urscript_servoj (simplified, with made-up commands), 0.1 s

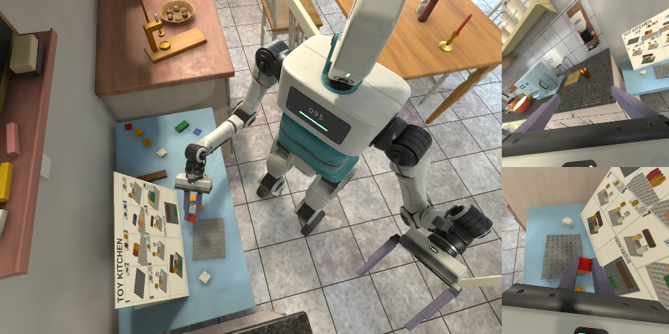R joints 8 13 -5 103 -147 69 -27, 550 -171 77, 58 39 -71, 56 -83 0, 30. L joints -5 33 60 144 -107 89 -30, 397 406 406, 92 -13 -37, -29 -85 -43, 128. Torso joints 393. Base. Camera 626 170 1078, -35 -29 -89, -68 73 3
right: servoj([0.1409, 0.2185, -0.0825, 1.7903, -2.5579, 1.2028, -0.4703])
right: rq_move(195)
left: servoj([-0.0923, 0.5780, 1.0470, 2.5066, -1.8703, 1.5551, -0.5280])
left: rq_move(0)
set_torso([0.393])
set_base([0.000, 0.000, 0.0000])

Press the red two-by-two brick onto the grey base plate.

right: servoj([0.2566, 0.1680, -0.1663, 1.6359, -2.5491, 1.1749, -0.5335])
right: rq_move(215)
left: servoj([-0.0893, 0.5831, 1.0471, 2.5056, -1.8679, 1.5568, -0.5237])
set_torso([0.392])
set_base([0.000, 0.000, 0.0002])
